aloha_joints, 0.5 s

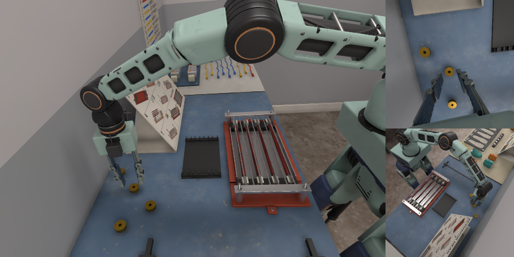R joints -10 70 -26 52 28 63 69, 694 -18 57, -1 0 -100, -99 -14 1, 42. Torso joints 404. Base. Camera 451 459 564, 8 -82 -57, -100 -4 -8
[-0.167, 1.228, -0.460, 0.907, 0.485, 1.105, 1.196, 0.31, 0.404, 0.000, 0.000, 0.000]

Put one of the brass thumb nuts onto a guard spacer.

[-0.161, 1.241, -0.449, 0.924, 0.493, 1.063, 1.182, 0.31, 0.404, 0.000, 0.000, 0.000]
